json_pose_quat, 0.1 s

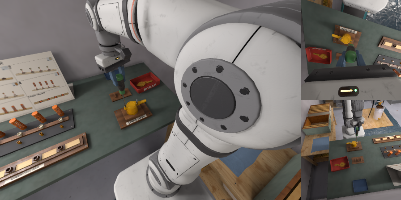R 395 28 261, 0 0 -100, -34 94 0, 29. Camera -7 107 562, 59 -33 -73, -49 -87 0
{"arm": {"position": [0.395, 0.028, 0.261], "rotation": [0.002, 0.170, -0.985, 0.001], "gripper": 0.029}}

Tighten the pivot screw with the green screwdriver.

{"arm": {"position": [0.396, 0.030, 0.259], "rotation": [0.003, -0.105, -0.994, 0.000], "gripper": 0.000}}
